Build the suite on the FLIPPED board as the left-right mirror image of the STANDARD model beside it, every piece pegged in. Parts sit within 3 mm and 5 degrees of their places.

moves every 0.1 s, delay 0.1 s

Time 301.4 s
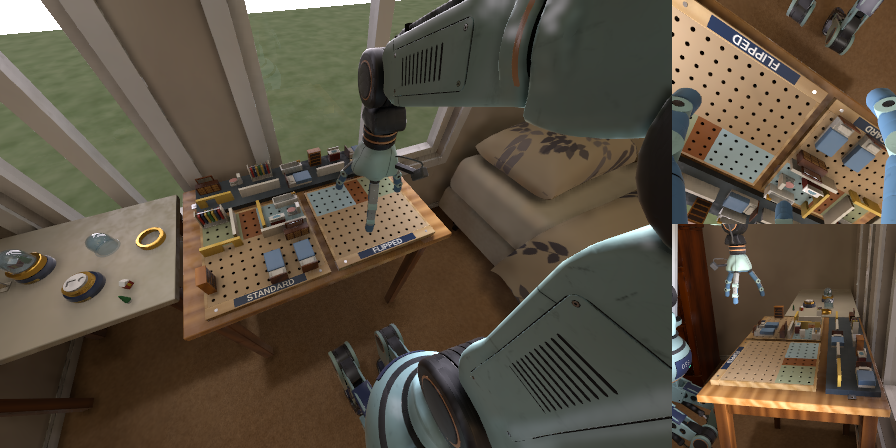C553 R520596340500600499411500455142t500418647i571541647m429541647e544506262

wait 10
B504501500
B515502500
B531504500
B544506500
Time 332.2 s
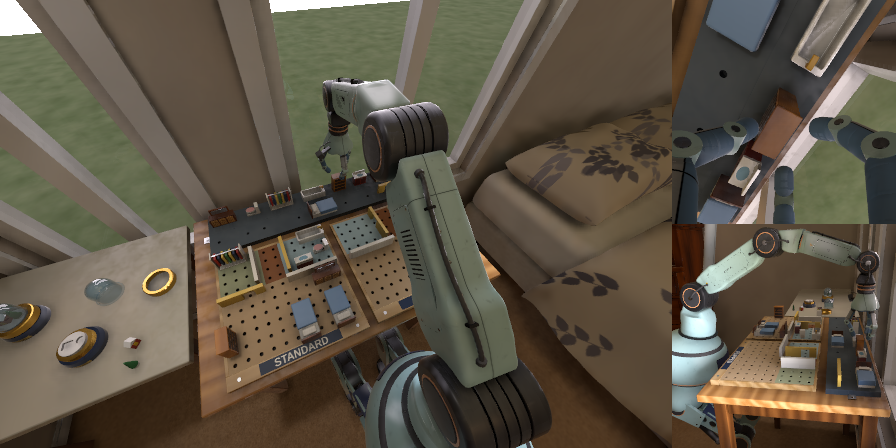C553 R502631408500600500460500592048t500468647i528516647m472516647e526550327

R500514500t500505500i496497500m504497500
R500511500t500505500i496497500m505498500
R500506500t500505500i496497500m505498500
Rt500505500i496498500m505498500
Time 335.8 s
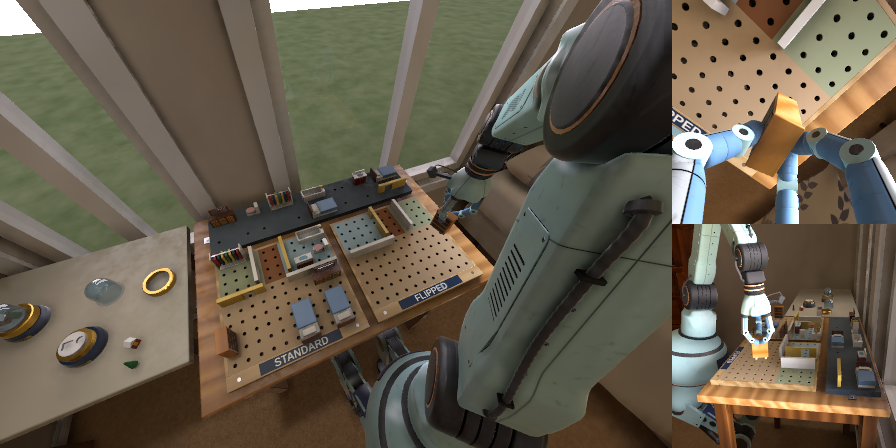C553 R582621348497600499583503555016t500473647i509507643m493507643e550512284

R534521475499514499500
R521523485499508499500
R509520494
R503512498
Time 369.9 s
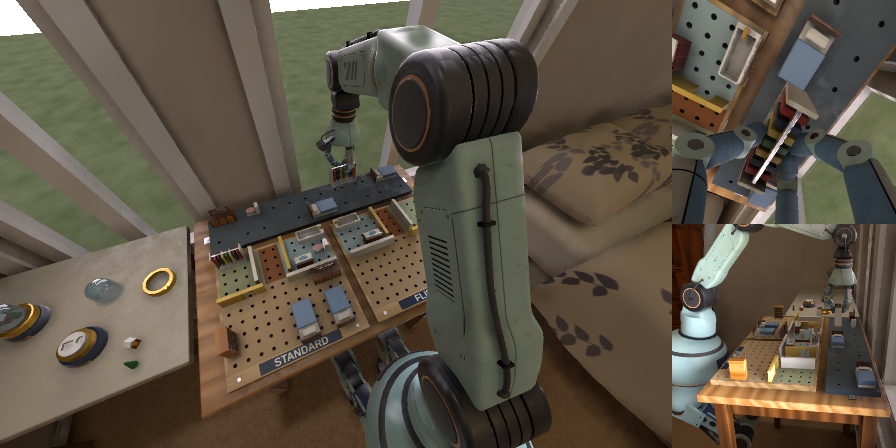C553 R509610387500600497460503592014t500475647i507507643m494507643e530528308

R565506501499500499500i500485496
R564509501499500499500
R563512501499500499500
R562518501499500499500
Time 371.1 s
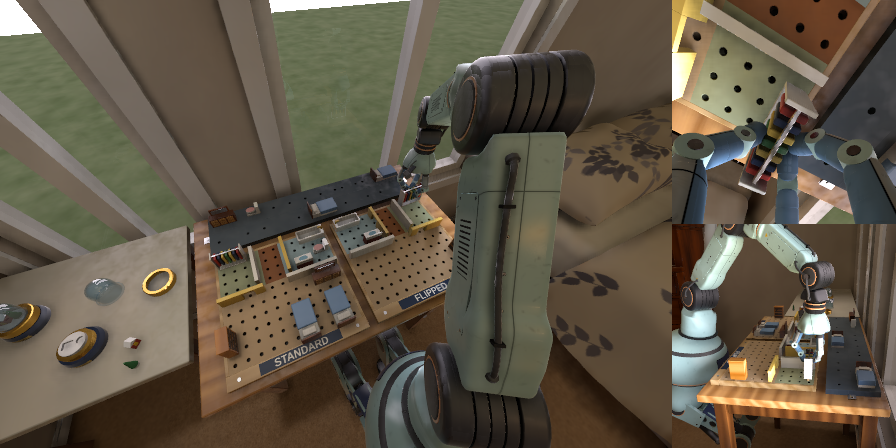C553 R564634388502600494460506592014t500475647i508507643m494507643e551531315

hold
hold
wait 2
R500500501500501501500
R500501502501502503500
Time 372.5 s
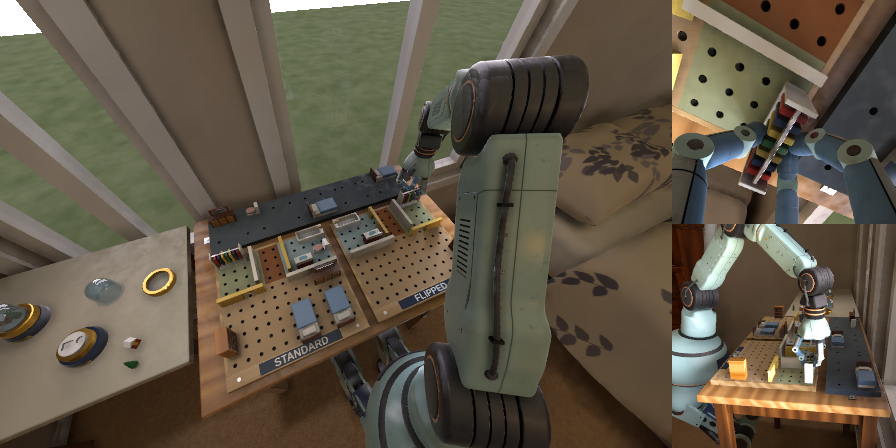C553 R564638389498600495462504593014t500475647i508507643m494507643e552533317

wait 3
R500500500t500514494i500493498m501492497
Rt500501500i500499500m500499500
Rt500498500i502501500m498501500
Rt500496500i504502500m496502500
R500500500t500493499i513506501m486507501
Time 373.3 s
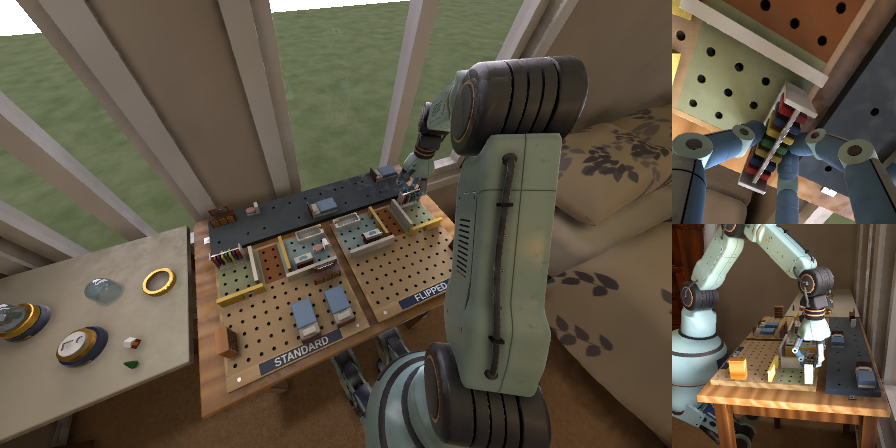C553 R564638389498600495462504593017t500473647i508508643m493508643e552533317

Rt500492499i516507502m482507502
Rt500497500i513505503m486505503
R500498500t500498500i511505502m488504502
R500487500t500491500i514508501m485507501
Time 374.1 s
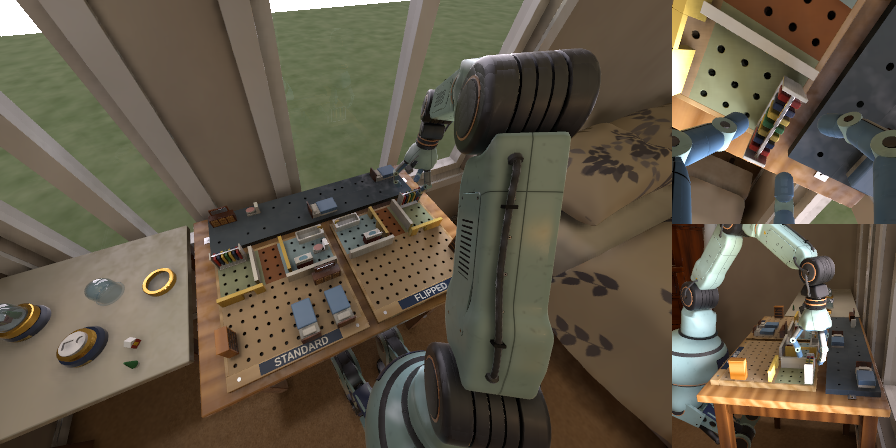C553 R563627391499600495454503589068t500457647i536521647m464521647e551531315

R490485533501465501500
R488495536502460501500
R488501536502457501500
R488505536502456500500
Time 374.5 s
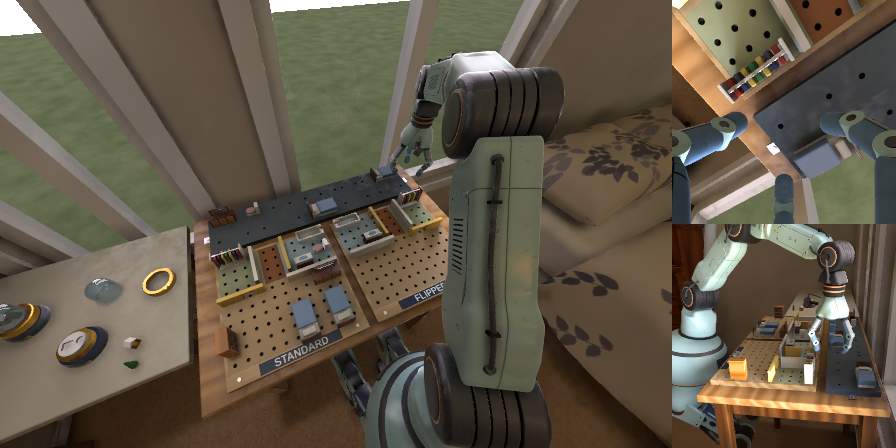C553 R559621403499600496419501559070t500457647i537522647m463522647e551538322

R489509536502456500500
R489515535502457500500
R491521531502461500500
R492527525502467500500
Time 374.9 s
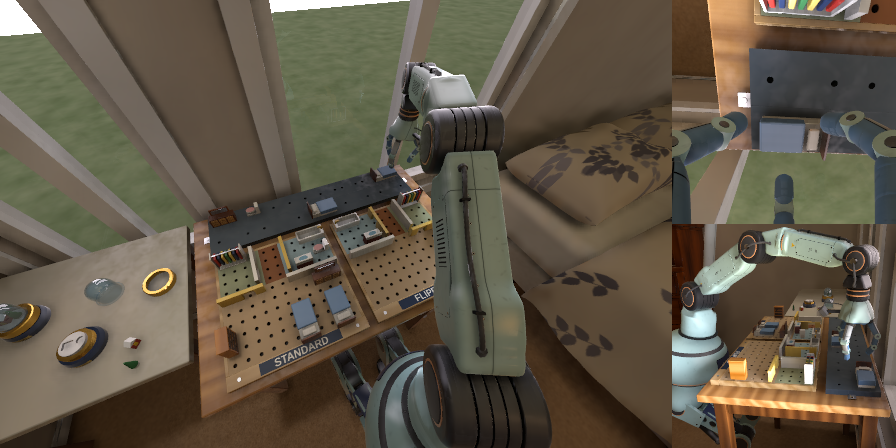C553 R554625419500600498400500498070t500457647i537522647m463522647e550556334

R494531518502475500500
R497529510501486500500
R499524505
R500512502
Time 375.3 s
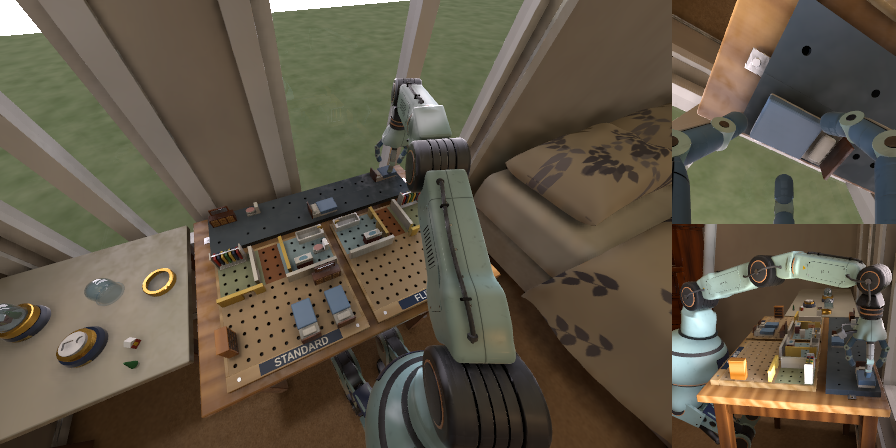C553 R551639427500600499408500460070t500457647i537522647m463522647e550574341

R500504500
R500500500
hold
hold
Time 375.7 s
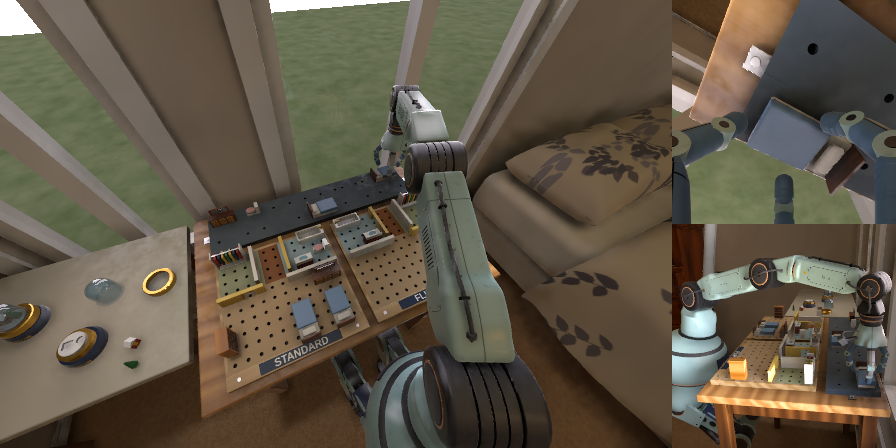C553 R551641427500600499408500461070t500457647i537522647m463522647e550574341

R501506500t500505500i496497500m504498500
R501511499
R500512499t500505500i496497500m504497500
R500509500t500505500i495497500m504497500
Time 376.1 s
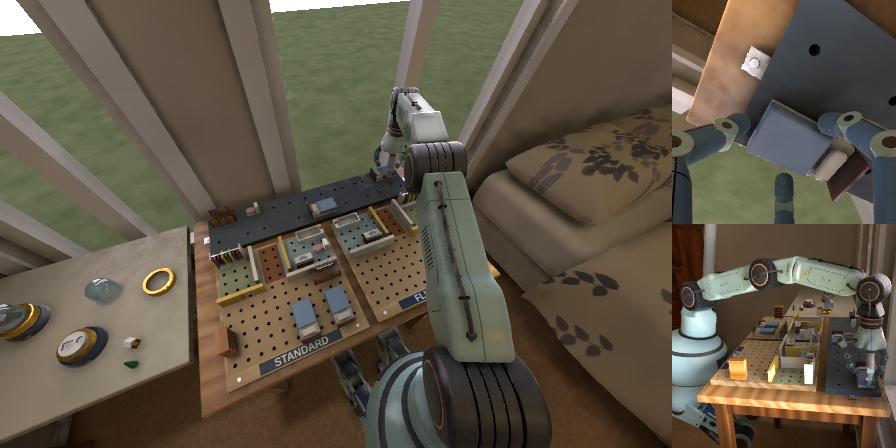C553 R552644427500600499408500461063t500461647i534519647m466520647e550574341

Rt500505500i495497500m504497500
Rt500505500i495497500m504498500
R500500501t500505500i500500499m500501500
Rt500502499i496498499m504499499
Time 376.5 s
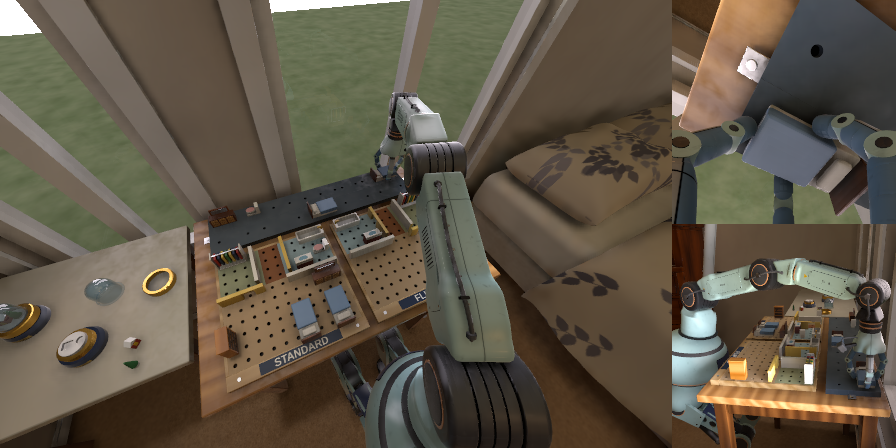C553 R552646427500600499408500461055t500466647i531517647m468518647e550574341

Rt500505498i491495497m509495497
Rt500508497i485492496m514492496
Rt500509497i485493495m514492496
hold
Rm513494496
Ri486494496
hold
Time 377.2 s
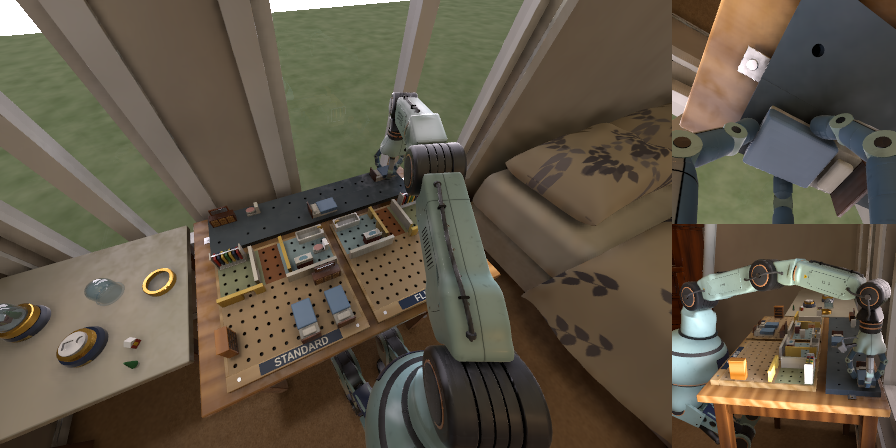C553 R552646427500600499408500461052t500468646i530516646m469517646e550575341

hold
R501498500
R503496500
R502490500
R501482500
R501468500500499500500
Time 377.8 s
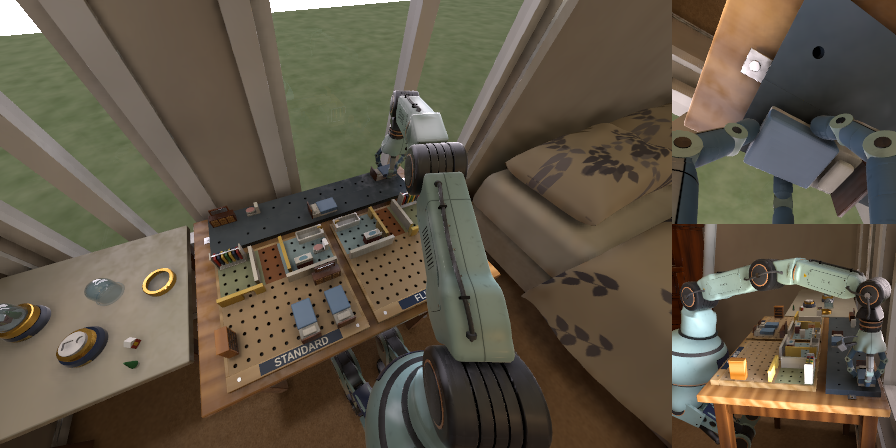C553 R552644427500600499408500461051t500469646i530517646m469517646e550574341

R501458500
R500456500t500507498i485495495m514495496
R500464498e503522504
R500480497e502513502
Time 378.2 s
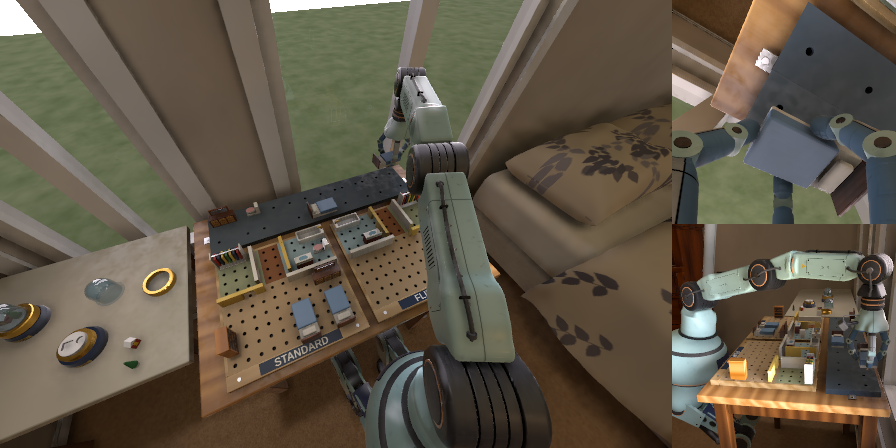C553 R553626428500600500408500460051t500469646i530517646m469517646e552578342

hold
R499500499
hold
hold
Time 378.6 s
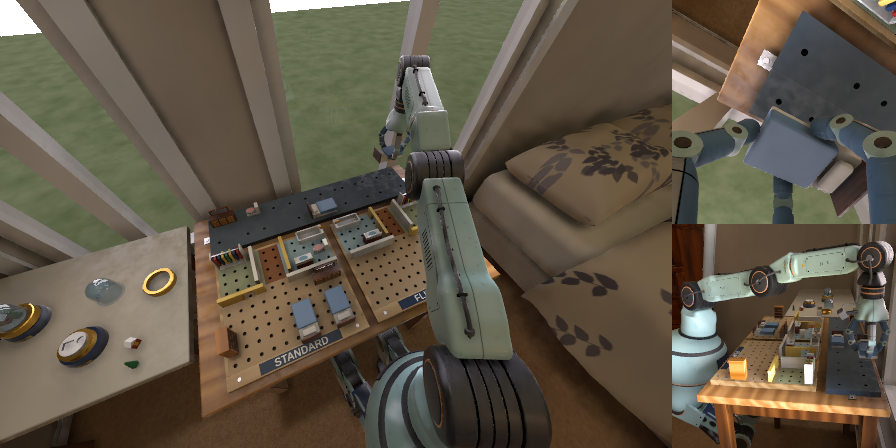C553 R552623427500600500408500460051t500469646i530517646m469517646e552580342

B500503500
Rm515496496 B500510500
B501517500
B501523500
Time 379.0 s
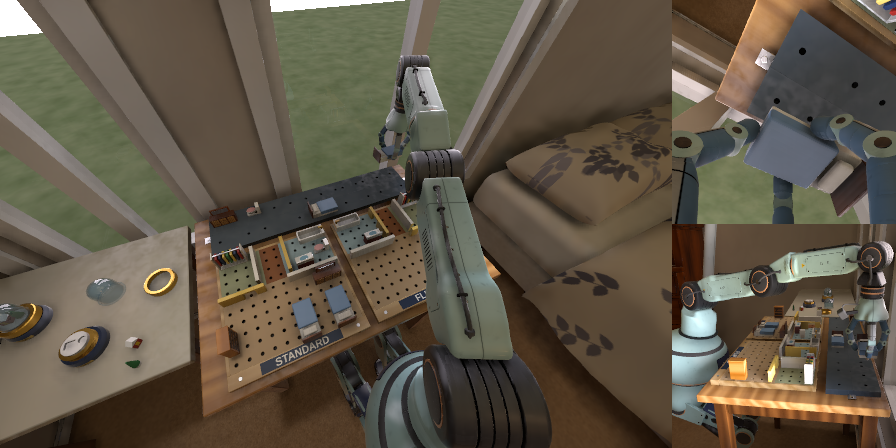C553 R552623427500600499408500460051t500469646i530517646m469517646e551579342

B502527500
B502531500
B502533500
B502534500
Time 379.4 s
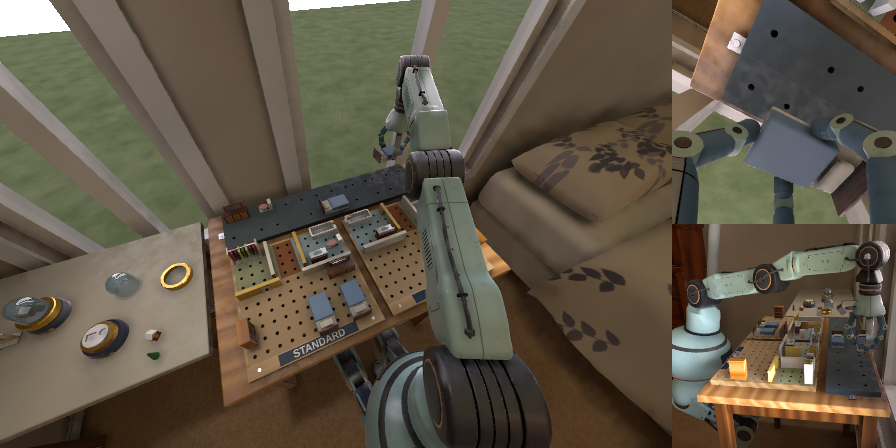C553 R552623427500600499408500460051t500469646i530517646m469517646e552579342

Ri485496496 B502533499
B502530499
B501527500
B501522500
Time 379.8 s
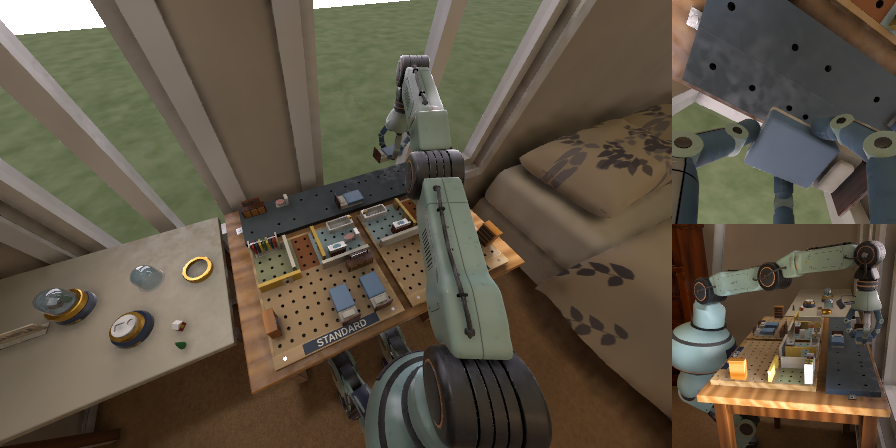C553 R552622427500600499408500460051t500469646i530517646m469517646e552579342

B501516500
B501509500
Rt500505499m515496496
hold
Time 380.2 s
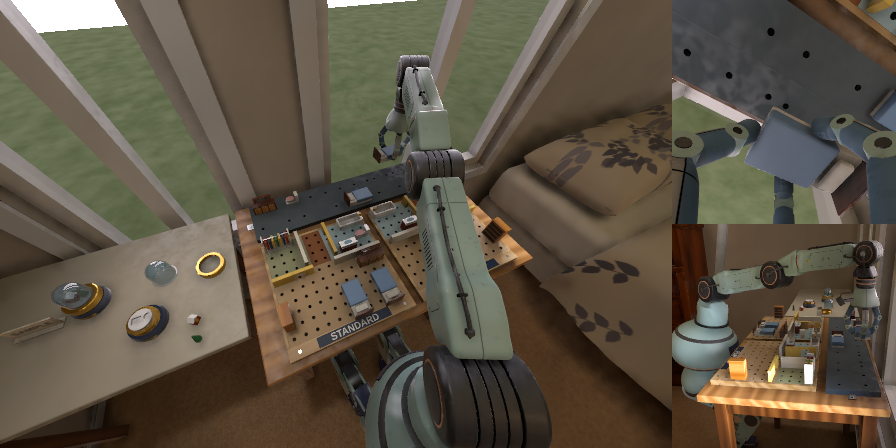C553 R552622427501600500408500460051t500470646i530517647m469518646e552579342

hold
hold
hold
R501494496500504500500e497464490
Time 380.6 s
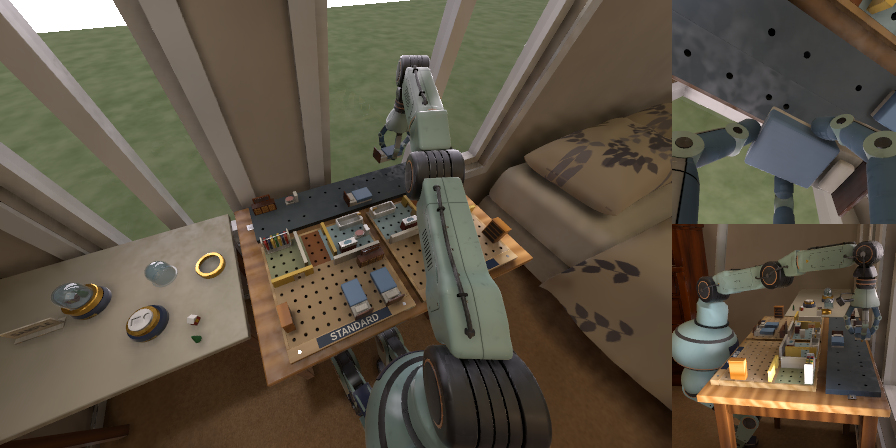C553 R552623427500600499408500460051t500469646i530517647m469518646e552579342

R501489489500509500500
R501486482500514500500
R502491476500520500500
R503496472500526500500
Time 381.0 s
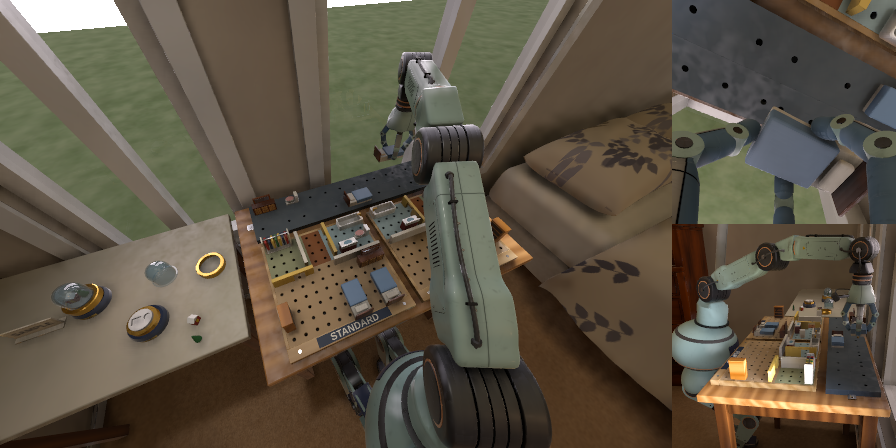C553 R553619423500600499404500472051t500469646i530517647m469518646e550561336

R503499469500531500500
R503501470500534500500
R503502470499536500500i484496496
R504503470499539500500
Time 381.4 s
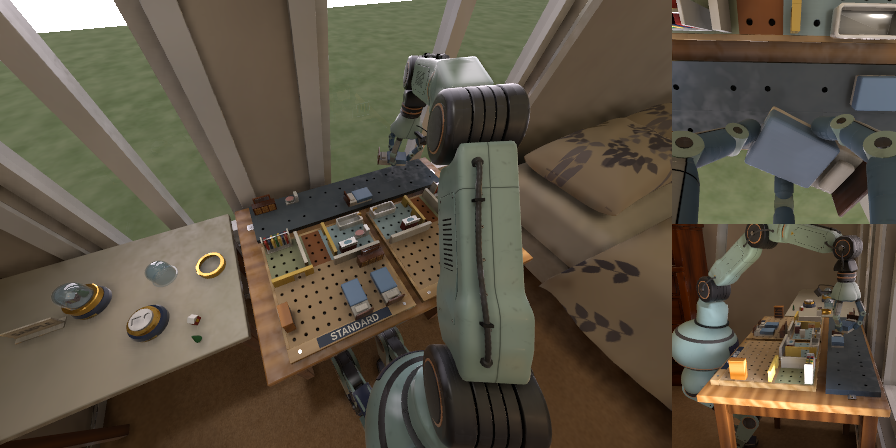C553 R554619408500600500403500523051t500469646i530517647m469518646e549538322

R504503470500541500500i484496495
R503503470500543500500t500504499
R502503470499545500500
R503503471499546500500
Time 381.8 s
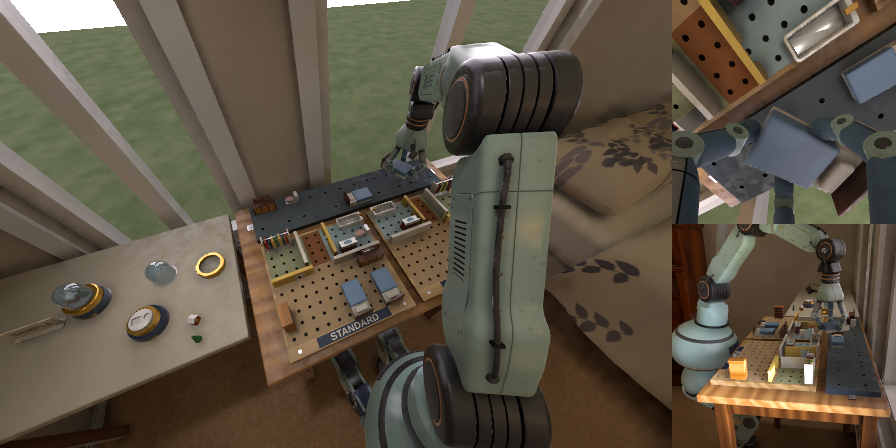C553 R556620397500600500429500570051t500470646i530518647m469518646e548530314

R503503470500548500500
R503503470500548500500
R503503471499548501500
R503503471499549501500m516496496
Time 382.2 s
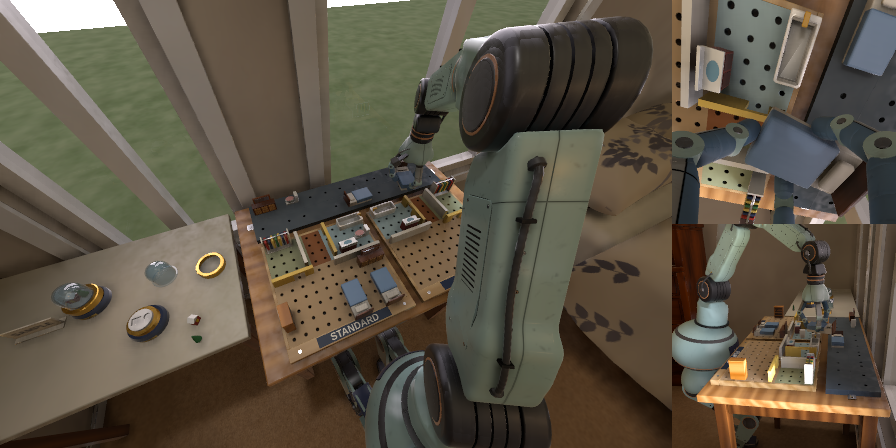C553 R557622384501600500492500600051t500469646i530518647m469518646e547523305

R503503470500550500500
R503503470500550500500
R503503470499549500500
R503503471499549500500
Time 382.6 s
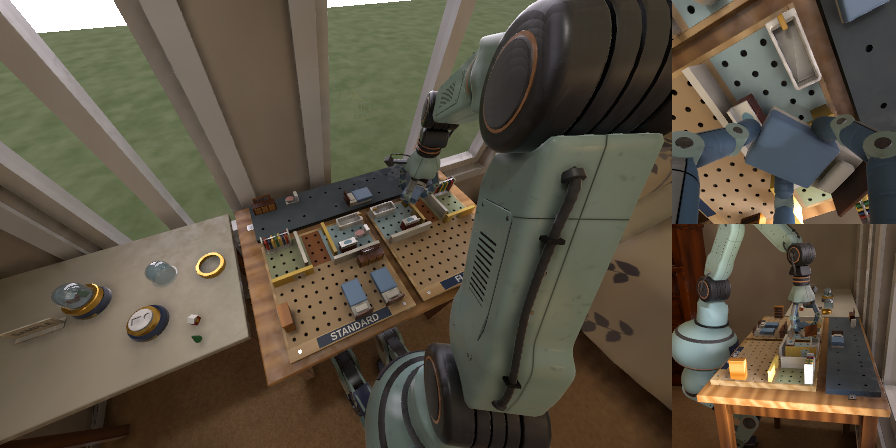C553 R559623371500600500562500579051t500469646i530518647m469518646e547517297

R503504470500549500500
R503504470500547500500
R503505470499546500500m516497495
R503506471499544499500
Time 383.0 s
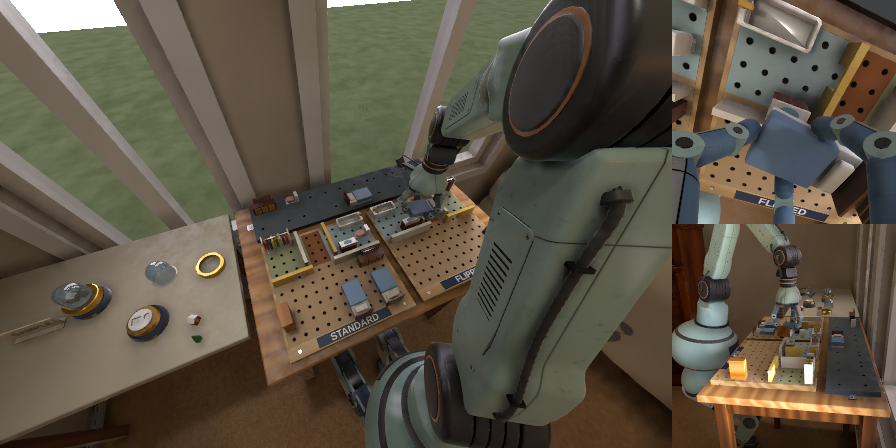C553 R560625357500600500598500518051t500469646i530518647m469518646e546513288

R503506471500542499500
R503506471500541500500i484497495
R503508471500539500500t500503499
R503510472499536500500
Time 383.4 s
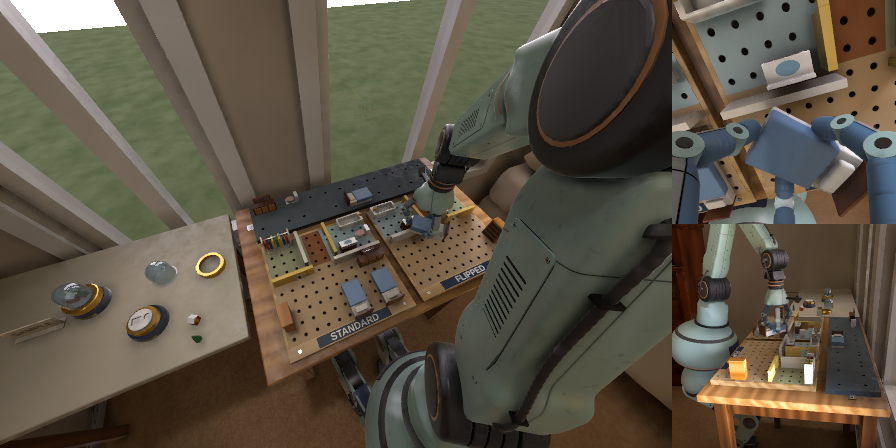C553 R562628343500600500586500448052t500470646i530518647m469518646e545510278

R502511473499532500500
R502513474500529500500i484496495
R502516475500527499500
R502519479499521499500
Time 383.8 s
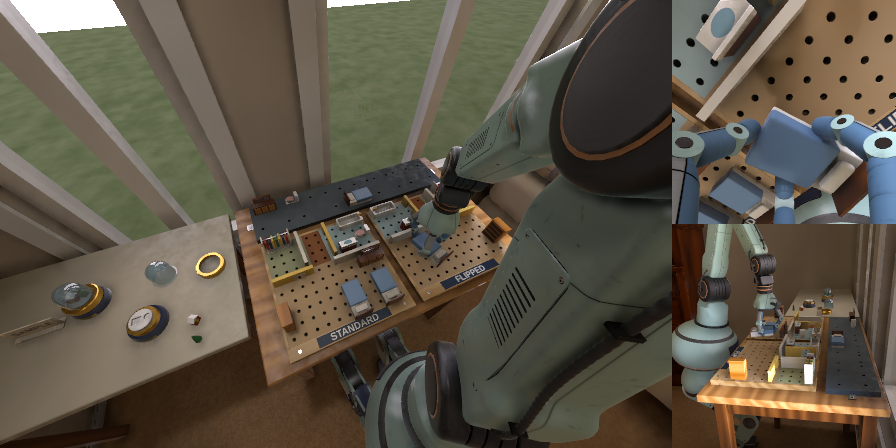C553 R563634331500600500552500415052t500469646i530518647m469518646e545509274

R502521487499511500500
R501519494
R500510498
hold
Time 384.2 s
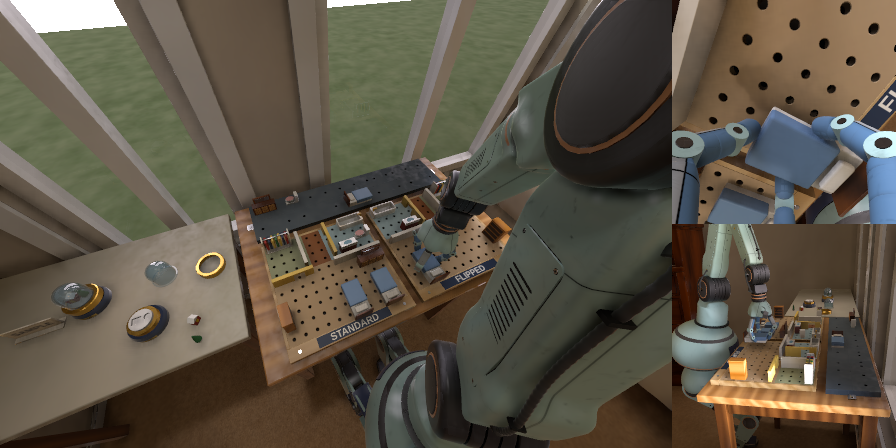C553 R563641326500600499539499408052t500469646i530518647m469518646e545510278

R500500500
hold
hold
R499501501501500500500
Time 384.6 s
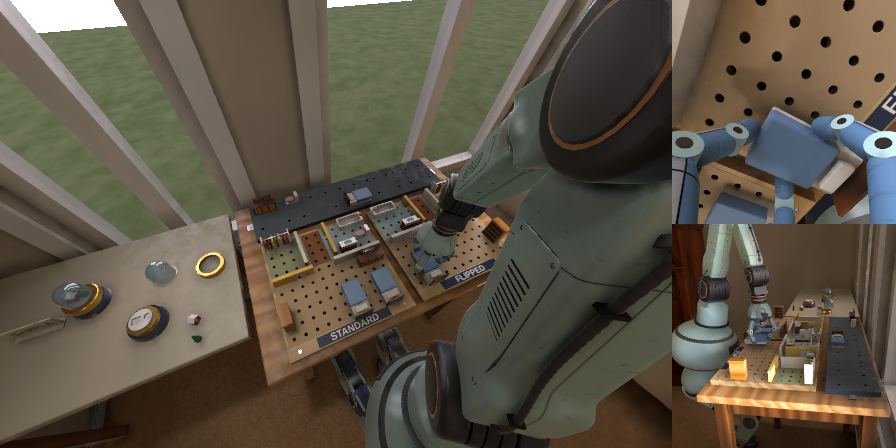C553 R563642326500600499539499408052t500469646i530518647m469518646e546510279

R499503501
R499505500
R500505500
R500505500500501500500
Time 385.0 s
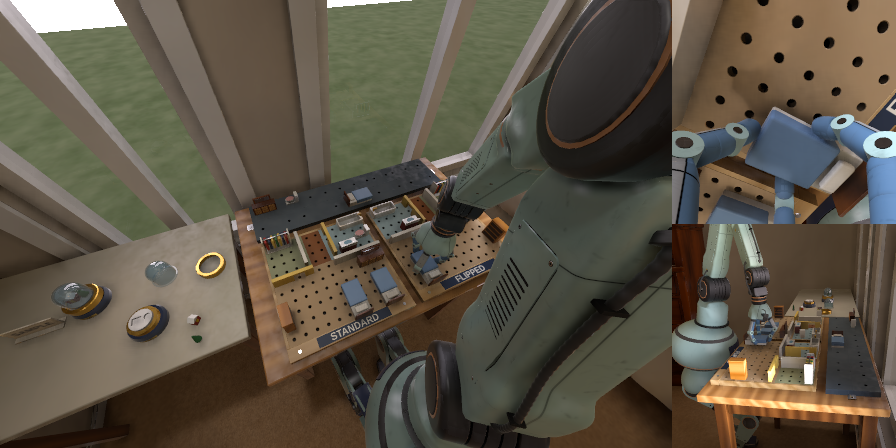C553 R563644326500600500539500408052t500469646i530518647m469518646e546510280

R500505500
R500506500
R500505500
hold
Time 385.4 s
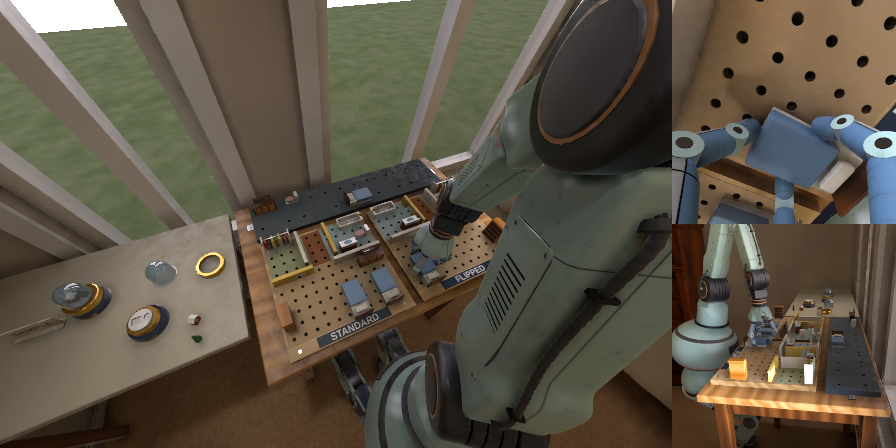C553 R563646326500600500539500408052t500470646i530518646m469518646e546511282

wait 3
Ri486496496m514496496
R500500500t500501500i493499499m507498499
Rt500499500i501500500m499500500
Rt500497500i502501500m498502500
R500500500t500495500i504502500m496503500
R500499500t500491500i506504500m494504500
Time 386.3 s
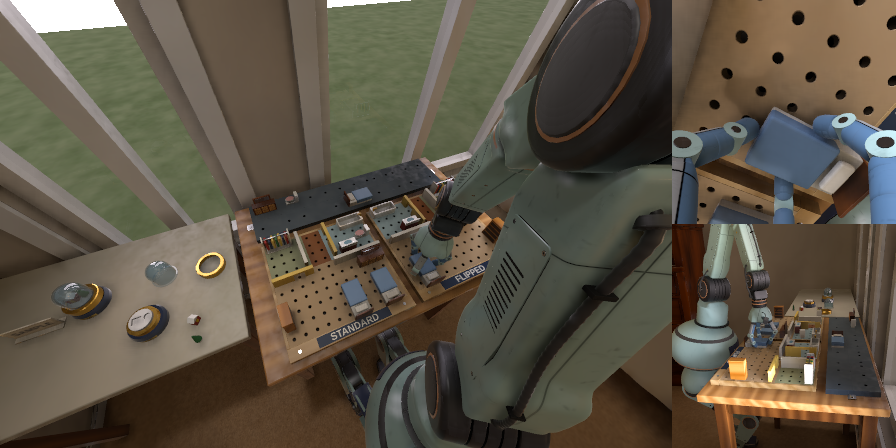C553 R563646326500600500539500408056t500467646i532518647m467519646e546511282

R500495500
R500492500t500495500i503502500m499500500
R500490500
R500490500t500499500
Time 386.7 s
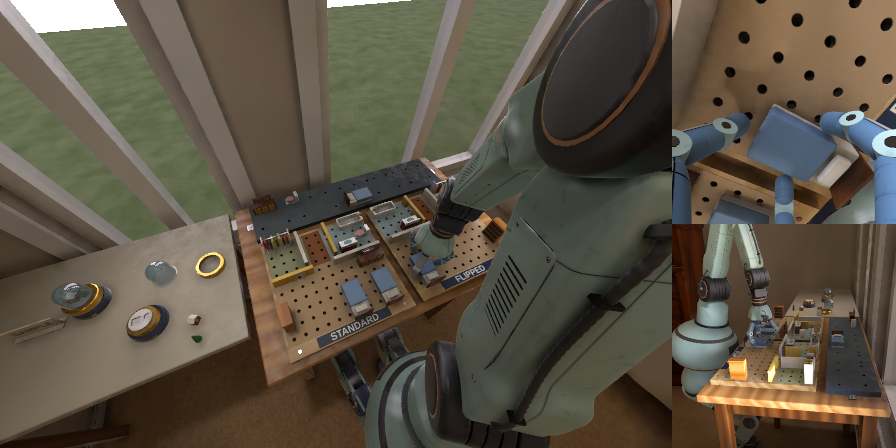C553 R563643326500600500539500408068t500459646i537521647m463522646e546510279

R500493500
hold
hold
hold
hold
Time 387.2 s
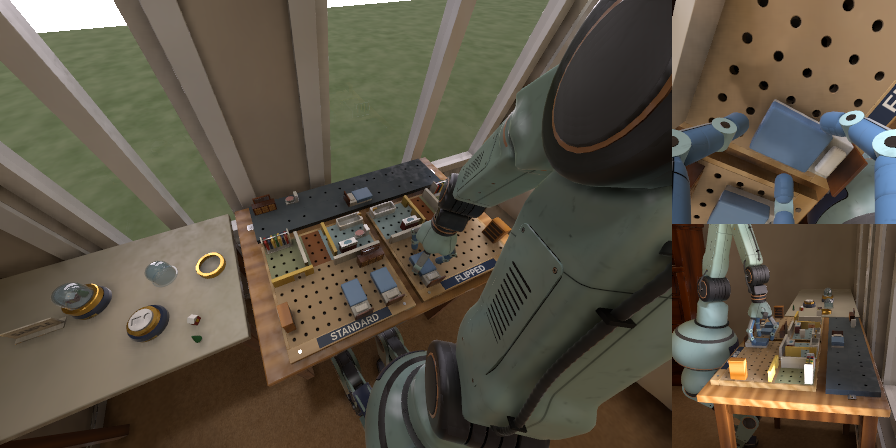C553 R563642326500600500539500408068t500459646i537521647m463521646e545509278

hold
R500501501
hold
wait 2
R493489503500495500500t500505500i495497500m505497500
